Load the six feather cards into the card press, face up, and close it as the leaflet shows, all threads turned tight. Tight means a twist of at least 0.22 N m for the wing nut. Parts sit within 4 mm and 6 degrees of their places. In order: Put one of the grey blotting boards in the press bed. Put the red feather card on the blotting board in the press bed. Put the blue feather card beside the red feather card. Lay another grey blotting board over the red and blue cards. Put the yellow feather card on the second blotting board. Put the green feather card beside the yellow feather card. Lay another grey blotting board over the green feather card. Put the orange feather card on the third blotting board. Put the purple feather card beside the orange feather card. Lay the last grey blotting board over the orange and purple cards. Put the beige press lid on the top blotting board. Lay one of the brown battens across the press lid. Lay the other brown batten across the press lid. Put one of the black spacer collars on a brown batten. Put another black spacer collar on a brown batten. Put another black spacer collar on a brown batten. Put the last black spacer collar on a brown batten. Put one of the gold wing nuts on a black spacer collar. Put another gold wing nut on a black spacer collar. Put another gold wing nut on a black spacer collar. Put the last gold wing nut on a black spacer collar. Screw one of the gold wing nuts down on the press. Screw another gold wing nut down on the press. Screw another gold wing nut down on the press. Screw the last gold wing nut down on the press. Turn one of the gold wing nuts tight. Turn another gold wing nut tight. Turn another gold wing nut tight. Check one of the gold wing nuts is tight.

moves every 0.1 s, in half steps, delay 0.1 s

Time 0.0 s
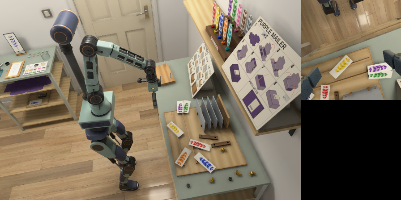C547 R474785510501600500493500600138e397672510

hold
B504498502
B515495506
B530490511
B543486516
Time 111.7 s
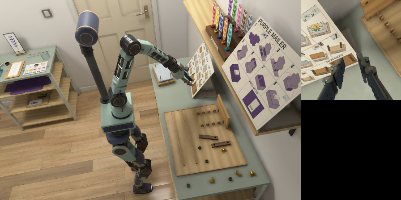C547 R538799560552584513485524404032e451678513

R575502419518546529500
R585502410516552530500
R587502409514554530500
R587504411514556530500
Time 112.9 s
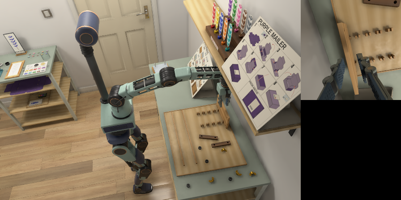C547 R588806508503600501401503483032e498722493

hold
hold
hold
hold
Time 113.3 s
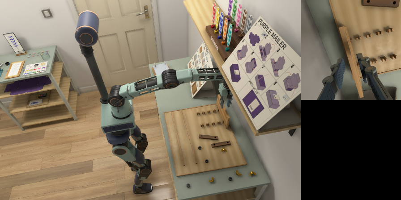C547 R589806507502600500401502486032e501728495

hold
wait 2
R504528499
R506556497500502502500
R504568499
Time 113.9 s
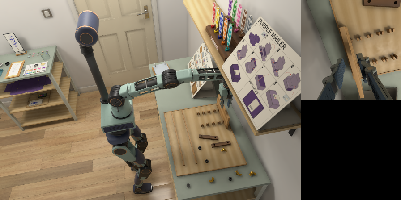C547 R590808506502600500401502486032e501729495

R502556500
R500532500
R500510500500500500500
hold
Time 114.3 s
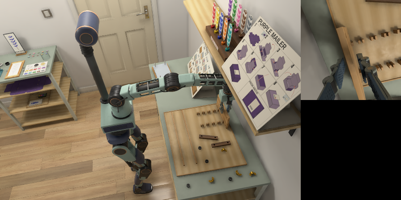C547 R590820506501600500401501487032e503735495

hold
R500498500500500500468
hold
R500500500
hold
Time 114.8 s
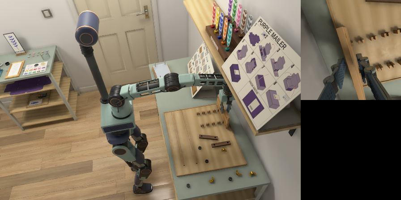C547 R590820506501600500401501487025e503735495

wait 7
R500502500
hold
hold
R494462499
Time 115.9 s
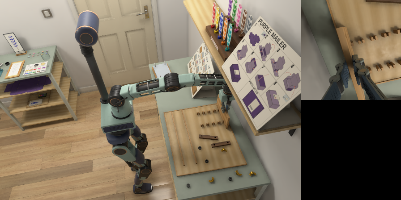C547 R590820506501600500401501487011e503735495

R484426498
R456430494
R429464488
R417480487500498502500
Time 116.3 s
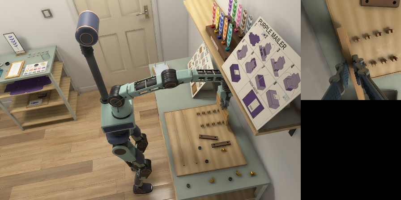C547 R586809506502600500401501487011e499724493

R399480488502484502500
R380478494502470502500
R382470521500454502500
R396464555499440504500
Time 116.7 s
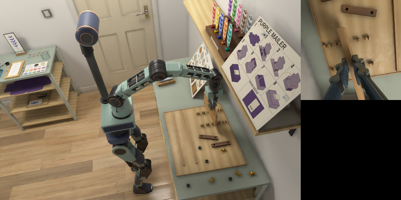C547 R564805503502600500403502475011e483700486

R412470585499434504500
R421478604499432504500e467470518
R428486613500432502500
R433492612500434500500
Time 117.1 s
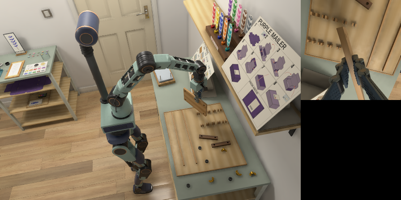C547 R544799520502600499425501434011e471689488

R430496614501434490500
R433498612503434476500
R433498612503434466500
R432498614500434458500
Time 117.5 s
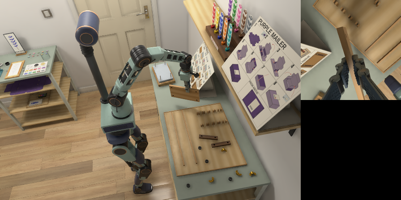C547 R529798544511599501467505406011e463683495

R435498612494438455500
R433498610488440454500
R433498610484442453500
R435498606480446455500e485506565
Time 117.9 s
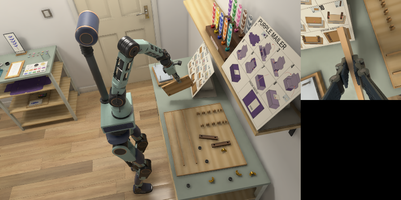C547 R514798570543590509517502402011e448676509

R437496611476446452500
R438496613473448448500
R434496616467452445500
R432496618465456445500
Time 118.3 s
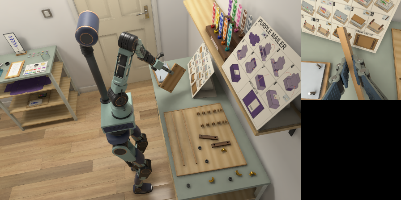C547 R500797593568571516550471418011e448680526

R432502614461462446500
R433508610457466444500
R433524610453470441500
R436538602453476441500
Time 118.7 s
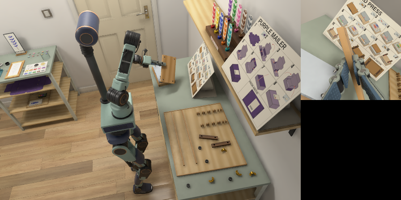C547 R485798619588543521548428449011e446697557

R441560591449482441500
R451578578451488443500e420668598
R467582554461492456500
R484572526475494472500
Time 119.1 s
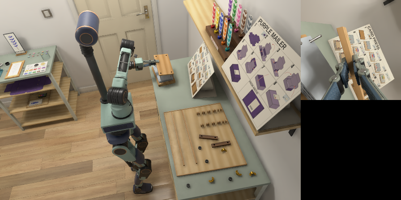C547 R472811640597509523513402487011e429730583

R497542508488496486500
hold
hold
hold
